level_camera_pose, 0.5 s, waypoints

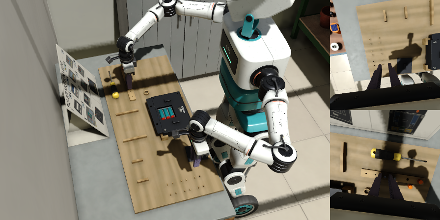R -176 1413 1364, 0 100 -1, -28 1 96, 25. L 126 1327 855, 0 100 0, -28 0 96, 23. Base. Camera 2312, 0 76 65, 100 0 0
R456853591500600499472501596025 L532832464500600500472500596023 B500500500

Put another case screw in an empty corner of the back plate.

R456853591500600500472500596007
